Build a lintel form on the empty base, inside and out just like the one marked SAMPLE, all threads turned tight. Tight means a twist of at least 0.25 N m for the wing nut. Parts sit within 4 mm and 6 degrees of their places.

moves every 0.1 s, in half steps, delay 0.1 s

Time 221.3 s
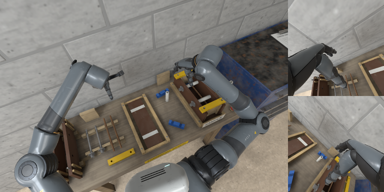C555 R535661387501600500443500582096t517487622i529606624m506607625r482607621e603671326 L437657372499600500556500417096t517513622i529394623m506393625r482393621e405627276

hold
R500496500 L500496500
R500490500e500490500 L500490500e500490500
R500480500e500480500 L500480500e500480500
R499470498e502470499 L502470499e500470500
R500462497e500464500 L500462497e500464500
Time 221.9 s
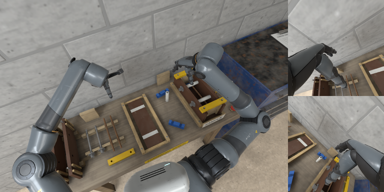C555 R535656387501600500443500582096t517487622i529606624m506607625r482607621e603667326 L437653372499600500556500417096t517513622i529394623m506393625r482393621e405623276

R502454499e500458503 L499452498e502458499
R500454500e500458503 L500454500e503460500
R500460500e498460501 L500460500e501462502
R500460500e500462500 L500462500e500460500
R500462500e500462500 L500462500e500460500
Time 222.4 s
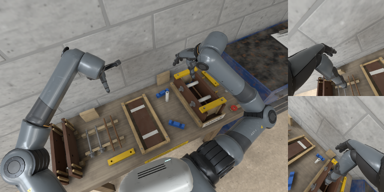C555 R535644387501600500443501582096t517487622i529606624m506607625r482607621e603655326 L437641372499600500556500417096t517513622i529394623m506393625r482393621e405611276

R499462498e500462500 L500462500e500462500
R499464498e500462500 L502464499e500464500
R500464500e500464500 L500464500e500464500
R500464500e500464500 L499464498e500464500
R500464500e500464500 L499462498e500464500
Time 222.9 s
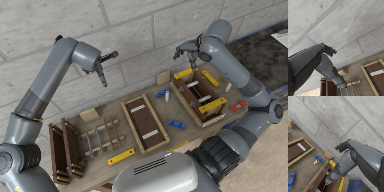C555 R535633387501600500443501582096t517487622i529606624m506607625r482607621e603645326 L437629372499600499556500417096t517513622i529394623m506393625r482393621e405601276

R500462500e500464500 L500462500e500464500
R500462500e500464500 L500464500e500464500
R499464498e500464500 L500466500e500464500
R499466498e500466500 L500464500e500464500
R500466500e500464500 L500464500e498464501
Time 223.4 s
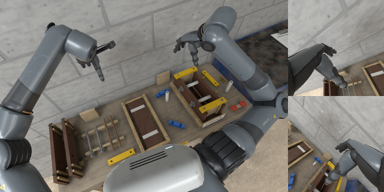C555 R535624387501600500443500582096t517487622i529606624m506607625r482607621e603635326 L437620372499600500556500417096t517513622i529394623m506393625r482393621e405591276

R500460500e500460500 L500460497e500460500
R500462500e500462500 L500462497e500462500
R502464499e500464500 L500464500e500464500
R500462500e500462500 L500464500e500462500
R499462498e500462500 L500462500e500462500
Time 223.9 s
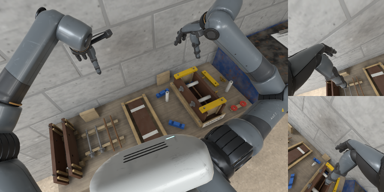C555 R535612387501600500443500582096t517487622i529606624m506607625r482607621e603624326 L437609372499600500556500417096t517513622i529394623m506393625r482393621e405580276

R499462498e500464500 L500462500e500464500
R500464500e500464500 L500464500e500464500
R500466500e502464499 L500466500e498464501
R500474500e502470496 L500472500e497466500
R500482500e502480496 L500482500e497476500
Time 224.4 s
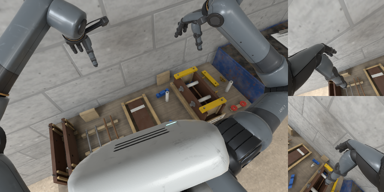C555 R535604387501600500443500582096t517487622i529606624m506607625r482607621e603614326 L437600372499600500556500417096t517513622i529394623m506393625r482393621e405570276

L499492498
hold
R500498500
hold
hold
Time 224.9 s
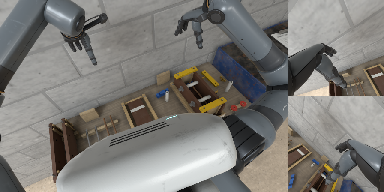C555 R535603387501600500443500582096t517487622i529606624m506607625r482607621e603614326 L437599372499600500556500417096t517513622i529394623m506393625r482393621e405569276

hold
L503502500500500497500
L510508503502500493500
L521514505505500484500
L533522508507500472500e488518497
L543526508510500463500e482528496
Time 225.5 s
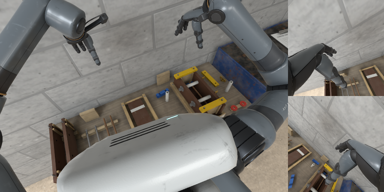C555 R535603387501600500443500582096t517487622i529606623m506607625r482607621e603613326 L442603373512599503556496417096t517513622i529394623m506393625r482393621e403572276

L555528507512498452500e477536492
L565524504511496440500e475542489
L571514502509492428500e474556492
L575502497507488418500e471562484
L571488495504482408500e471568481
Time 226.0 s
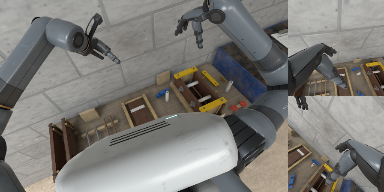C555 R535603387501600500443500582096t517487622i529606623m506607625r482607621e603613326 L462607374565575514551470419096t517513622i529394623m506393625r482393621e397585274

L558472492501478397500e470576473
L540454490495472389500e469576468
L513440491487468381500e473584460
L480430493482466371500e477582455
L445436493475464365500e480588445
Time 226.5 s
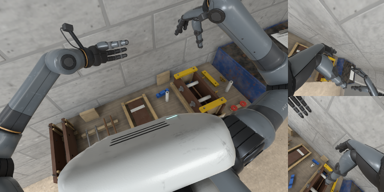C555 R535603387501600500443500582096t517487622i529606623m506607625r482607621e603613325 L471590373592484537513426434096t517513622i529394623m506393625r482393621e390605265

L408448496470464361500e485588442
L373466496467462358500
L348498493463460356500
L329534484462460354500
L325570472465458357500
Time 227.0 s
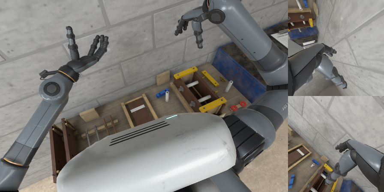C555 R535603387501600500443500582096t517487622i529606623m506607625r482607621e603613326 L433584373499434575434444449096t517513622i529394623m506393625r482393621e386626247

L330606458466456359500
L346636442468452362500
L369656427470450371500e522556419
L395668411470446378500e521540420
L420670398472444384500e525534422
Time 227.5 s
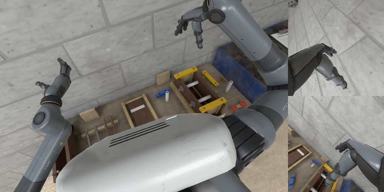C555 R535603387501600500443500582096t517487622i529606623m506607625r482607621e603613326 L390624356424516563439517423096t517513622i529394623m506393625r482393621e391641224

L447664387473442393500e525528427
L471652383473440399500e526522434
L491630387476442406500e525516442
L506600404481446417500e521512455
L512574422485452429500e518510467
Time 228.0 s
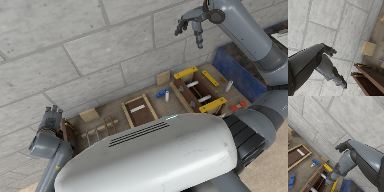C555 R535603387501600500443500582096t517487622i529606623m506607625r482607621e603613326 L385666322461591513515521403096t517513622i529394623m506393625r482393621e398647206

L516552441489460441500e515508477
L517534455492468452500e511506485
L514524465493474460500e509504488
L514516475494480472500e507502492
L510510483496486481500e504502495
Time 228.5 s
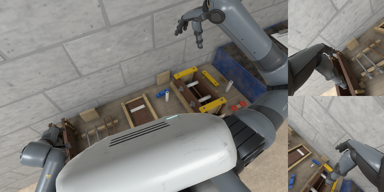C555 R535603387501600500443500582096t517487622i529606623m506607625r482607621e603613326 L390674311494600501543504410096t517513622i529394623m506393625r482393621e401648201

L506504491498492487500
L502502496
hold
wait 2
B500500498
B500500493
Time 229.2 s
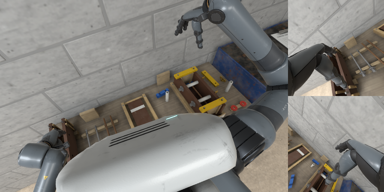C555 R535603387501600500443500582096t517487622i529606623m506607625r482607621e603613326 L391675310500600500547500412096t517513622i529394623m506393625r482393621e401649201

B500500485
B500500478
R503500500 B499500472
B499500467
R503500498 L503498500 B500500461
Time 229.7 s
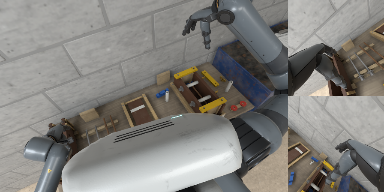C555 R546603385501600500449501586096t517487622i529606623m506607625r482607621e610613317 L396675318500600500540500408096t517513622i529394623m506393625r482393621e398649210

B500500456
B499500451
B499500446
B499500441
R503498498 L502500499 B499500437
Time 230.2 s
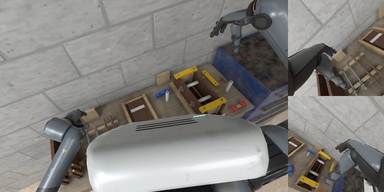C555 R576603373501600500469501595096t517487622i529606623m506607625r482607621e624614295 L416675340500600500520500402096t517513622i529394623m506393625r482393621e395649232

B499500433
B499500430
R500500500 L500500500 B499500425
B499500422
B499500420
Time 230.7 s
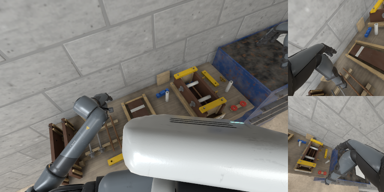C555 R611603349501600499495501600096t517487622i529606623m506607625r482607621e635614261 L447675361500600500493500400096t517513622i529394623m506393625r482393621e398649262

B499500418
B499500417
L500500500 B499500416
B499500415
B499500416
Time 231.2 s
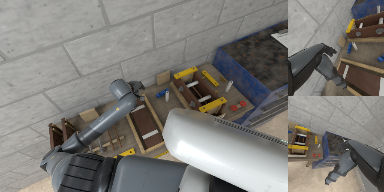C555 R638603315500600499524501597096t517487622i529606623m506607625r482607621e636614220 L485675372500600500465500406096t517513622i529394623m506393625r482393621e412649295

B499500417
B498500417
B498500417
L499498498 B499500420
B499500422
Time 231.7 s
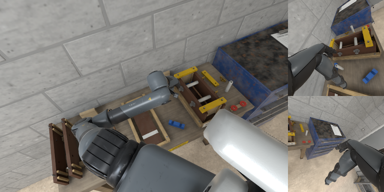C555 R656603270500600499553500585096t517487622i529606623m506607625r482607621e624614180 L528675372500600500437500422096t517513622i529394623m506393625r482393621e434649322

B499500426
B499500429
B499500433
B499500438
B499500442
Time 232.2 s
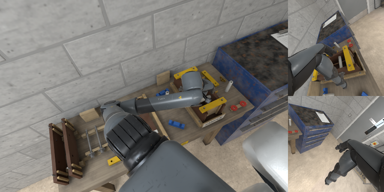C555 R659603228500600499574500567096t517487622i529606623m506607625r482607621e605614151 L564675361500600500419500442096t517513622i529394623m506393625r482393621e459649338

L498500501 B499500445
R500500503 B500500451
B500500457
B499500463
L498500501 B499500468
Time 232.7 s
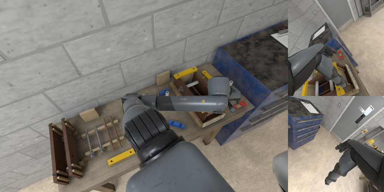C555 R655603199500600499585500552096t517487622i529606623m506607625r482607621e588614135 L587675348500600500409500459096t517513622i529394623m506393625r482393621e478649345

B500500474
B500500480
B500500487
R501500504 L500502503 B500500493
B502500498
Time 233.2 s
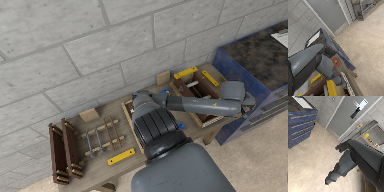C555 R651603187500600499589500545096t517487622i529606623m506607625r482607621e581614129 L595675341500600500406500466096t517513622i529394623m506393625r482393621e485649346

B512500500
B526500500
B538500500
B548500500
B556500500
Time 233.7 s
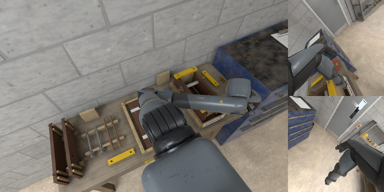C555 R662603192500600499590500544096t517487622i529606623m506607625r482607621e595614136 L606674346501600500406501466096t517513622i529394623m506393625r482393621e500649353

B559500499
B557500499
B552500499
B545500499
B534500499
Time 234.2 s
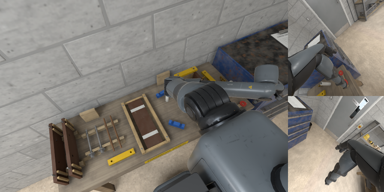C555 R693603207500600499590501544096t517487622i529606623m506607625r482607621e621613149 L637675361500600500406500467096t517513622i529394623m506393625r482393621e527649367

B521500500
hold
L489494495 B500500504
B498500510
B499500517
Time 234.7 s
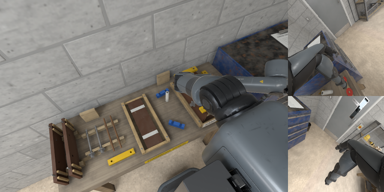C555 R697603210500600499589501545096t517487622i529606623m506607625r482607621e627613152 L641675364500600500406500466096t517513622i529394623m506393625r482393621e530649369

B500500524
R510502507 L505504506 B500500531
B500500537
R496498501 B499500542
B499500546
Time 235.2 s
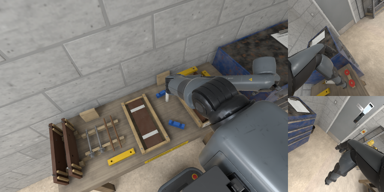C555 R702603227500600499584501554096t517487622i529606623m506607625r482607621e640613162 L629675373500600500410500456096t517513622i529394623m506393625r482393621e516649365

L496498498500498500500 B499500551
R501500502 B499500556
B499500561
B500500566
R498500501 L497500502 B500500570
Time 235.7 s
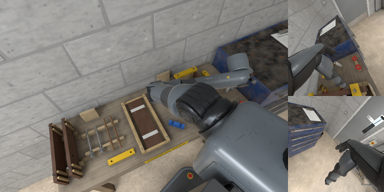C555 R705603258500600499571501571096t517487622i529606623m506607625r482607621e658613183 L602675386500600500422500437096t517513622i529394623m506393625r482393621e494649354

B499500574
L497500500 B499500576
B499500579
R500500500 B499500581
B499500583
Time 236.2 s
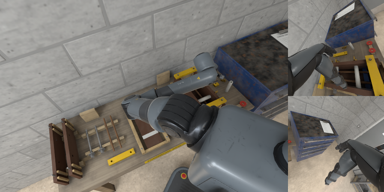C555 R697603301500600499547500588096t517487622i529606623m506607625r482607621e675613217 L562675394500600500443500418096t517513622i529394623m506393625r482393621e468649332

B499500583
B499500585
B499500584
B498500584
B498500583
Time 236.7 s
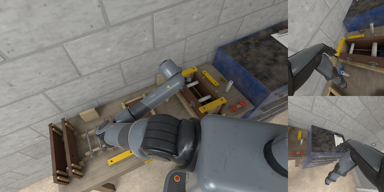C555 R676603344501600499517501599096t517487622i529606623m506607625r482607621e681613257 L518675390500600500472500404096t517513622i529394623m506393625r482393621e448649301

B499500583
B499500581
B499500578
B499500574
B499500571
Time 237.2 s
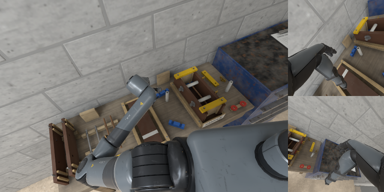C555 R643603377501600500487501599096t517487622i529606623m506607625r482607621e675613295 L479675373500600500503500400096t517513622i529394623m506393625r482393621e439649267

B499500568
B499500564
B500500558
B500500553
L501500502 B499500549
